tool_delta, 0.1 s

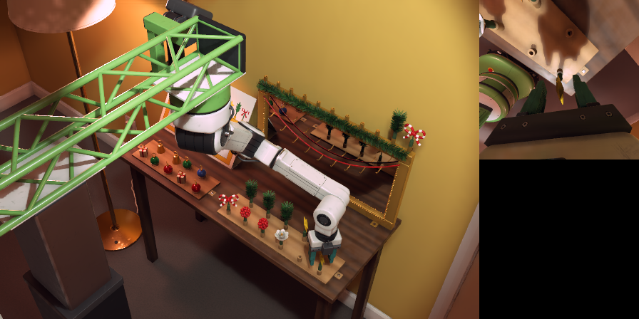R 259 1455 1083, -1 100 0, 99 1 15, 52. Base. Camera 1545, 0 69 73, 100 0 0

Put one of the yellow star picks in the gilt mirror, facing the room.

R500500500500500500460 B500500500
